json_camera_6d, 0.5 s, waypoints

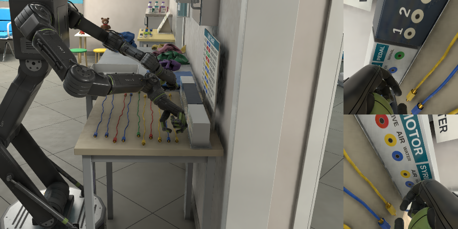R 8 75 1448, -4 97 -23, 100 4 2, 6, tips 18 32 106, 18 62 108, 6 43 75, -10 40 66, -21 39 60. L -21 -127 1984, -8 60 80, -100 0 -9, 5, tips 18 -32 106, 18 -62 108, 6 -43 75, -10 -40 66, -21 -39 60. Base. Camera 597, 3 -94 -34
{"right": {"position": [0.008, 0.075, 1.448], "rotation": [-0.030, 0.227, 0.973, 0.999, 0.042, 0.021], "gripper": 0.006, "thumb": [0.018, 0.032, 0.106], "index": [0.018, 0.062, 0.108], "middle": [0.006, 0.043, 0.075], "ring": [-0.010, 0.040, 0.066], "little": [-0.021, 0.039, 0.060]}, "left": {"position": [-0.021, -0.127, 1.984], "rotation": [0.055, 0.802, -0.595, -0.996, -0.002, -0.094], "gripper": 0.005, "thumb": [0.018, -0.032, 0.106], "index": [0.018, -0.062, 0.108], "middle": [0.006, -0.043, 0.075], "ring": [-0.010, -0.040, 0.066], "little": [-0.021, -0.039, 0.060]}, "base": [0.000, 0.000, 0.000]}

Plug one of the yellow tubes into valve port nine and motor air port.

{"right": {"position": [0.019, 0.100, 1.471], "rotation": [-0.005, 0.227, 0.974, 0.999, 0.043, -0.005], "gripper": 0.006, "thumb": [0.018, 0.032, 0.107], "index": [0.018, 0.062, 0.108], "middle": [0.006, 0.043, 0.075], "ring": [-0.010, 0.040, 0.066], "little": [-0.021, 0.039, 0.060]}, "left": {"position": [-0.008, -0.093, 1.990], "rotation": [0.079, 0.801, -0.594, -0.993, 0.013, -0.114], "gripper": 0.006, "thumb": [0.018, -0.032, 0.106], "index": [0.018, -0.062, 0.108], "middle": [0.006, -0.043, 0.075], "ring": [-0.010, -0.040, 0.067], "little": [-0.021, -0.039, 0.059]}, "base": [0.000, 0.000, 0.000]}
